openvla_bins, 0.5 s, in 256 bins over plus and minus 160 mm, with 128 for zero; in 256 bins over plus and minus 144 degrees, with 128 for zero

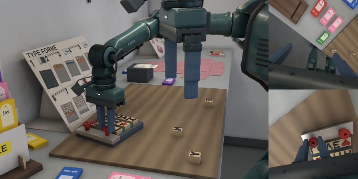R -81 108 887, 3 95 30, -79 -16 59, 25. L 78 -16 521, 3 95 30, -14 -29 95, 110. Base. Camera 430, -3 -95 -30

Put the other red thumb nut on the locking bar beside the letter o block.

128 128 129 130 180 144 35 128 128 128 128 128 128 255 128 128 128
